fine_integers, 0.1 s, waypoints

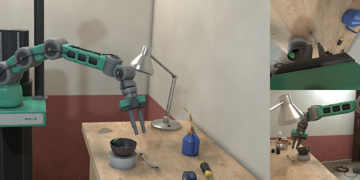R 547 571 123, 42 21 -88, -3 98 22, 23. Camera 2044 152 678, -94 24 -23, 24 97 5
54688,57115,12342,233,26910,3049,2262

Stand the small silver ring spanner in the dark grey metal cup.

54825,58140,7170,-2411,27087,1807,2262
